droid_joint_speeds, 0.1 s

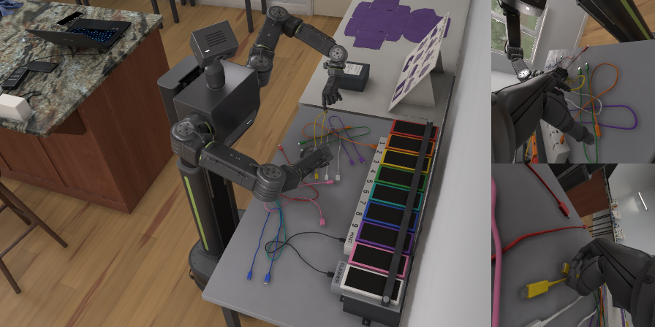R joints 78 1 -108 86 123 -50 -111, 321 170 8, 8 41 -91, -98 20 0, 0, tips 14 33 90, 17 42 90, 6 36 57, -8 34 51, -18 34 46. L joints 72 116 -91 118 133 -64 -121, 278 417 110, 34 -5 -94, 15 99 0, 61, tips 13 11 103, 13 -89 104, 5 -36 63, -8 -34 55, -18 -33 49. Torso joints 742. Base. Camera 984 -962 1370, -47 52 -71, 81 57 -11

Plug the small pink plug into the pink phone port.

[0.00, 0.00, 0.00, 0.01, -0.01, 0.01, 0.01, 1.00, 0.000, 0.011, -0.002, -0.002, -0.010, -0.010, 0.000, -0.010, 0.000, 0.000, -0.010, -0.010, 0.000, 0.010, -0.010, 0.00, 0.01, 0.00, 0.00, 0.00, 0.00, -0.01, 0.24, 0.000, 0.000, 0.000, 0.000, 0.000, 0.000, 0.000, 0.000, 0.000, 0.000, 0.000, 0.000, 0.000, 0.000, 0.000, 0.000, 0.000, 0.000, 0.00]
